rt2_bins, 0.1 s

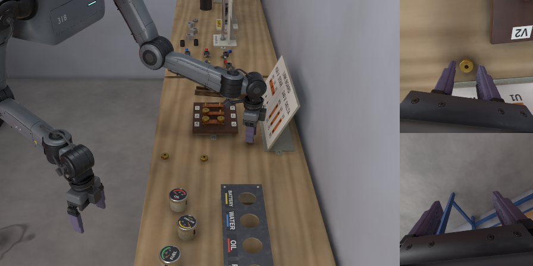R 250 -290 833, 0 0 -100, 0 100 0, 94. L 541 270 838, 0 0 -100, -15 99 0, 40. Base. Camera 927 -953 1775, -35 73 -59, 90 43 -1

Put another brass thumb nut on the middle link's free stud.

0 128 128 128 128 128 128 0 128 128 123 128 128 128 147 128 128 128
